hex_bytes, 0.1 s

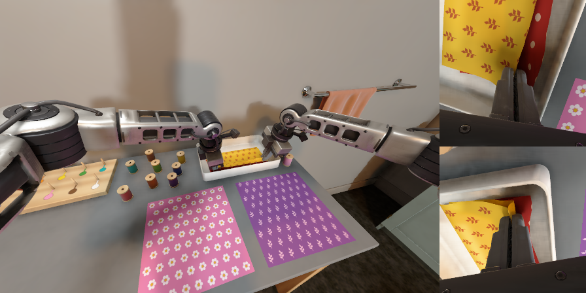R 182 389 450, -18 96 21, 24 25 -94, 2. L -19 389 399, 6 96 26, 24 24 -94, 2. Base. Camera 426, 0 60 80, 100 0 0

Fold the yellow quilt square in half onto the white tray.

800800800800800800FE8800800800800800800F70800800800
